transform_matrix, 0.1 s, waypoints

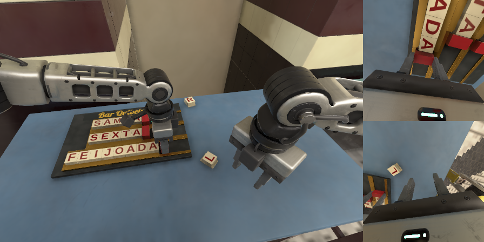R 298 -146 121, 0 0 -100, -79 -61 0, 48. L 439 54 42, 0 -1 -100, 98 17 0, 45. Base. Head 0 46. Camera 121 0 467, 70 0 -72, 0 -100 0
right matrix: 0.607 -0.795 0.002 0.298 -0.795 -0.607 0.001 -0.146 0.001 -0.002 -1.000 0.121; gripper: 0.048
left matrix: -0.175 0.985 0.000 0.439 0.985 0.175 -0.006 0.054 -0.005 -0.001 -1.000 0.042; gripper: 0.045
base: 0.000 0.000 0.000
head: 0.000 0.801

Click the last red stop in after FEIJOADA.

right matrix: 0.598 -0.802 0.002 0.298 -0.802 -0.598 -0.001 -0.145 0.002 -0.001 -1.000 0.121
left matrix: -0.175 0.985 0.000 0.439 0.985 0.175 -0.006 0.058 -0.005 -0.001 -1.000 0.033; gripper: 0.034
head: -0.014 0.796
